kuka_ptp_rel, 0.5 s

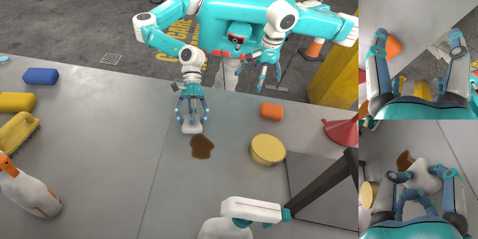R joints 80 46 -63 85 51 -60 -130, 682 -156 39, 72 17 -67, -66 -15 -74, 0, tips 0 -20 123, 33 0 124, 0 -17 79, -33 0 124. L joints 104 31 -66 76 -79 102 -21, 487 47 120, 0 0 -100, 0 -100 0, 126, tips 0 73 123, 73 0 123, 0 -73 123, -73 0 123. Torso joints 349. Camera 1163 -136 595, -65 -8 -76, -19 98 5

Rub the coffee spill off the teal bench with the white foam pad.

R: PTP_REL {A1 -0.12, A2 -5.39, A3 -1.50, A4 -4.02, A5 -3.25, A6 0.84, A7 2.03}
R: GRIP(0.4)
L: PTP_REL {A1 -0.05, A2 0.00, A3 -0.01, A4 -0.14, A5 -0.02, A6 -0.01, A7 -0.16}
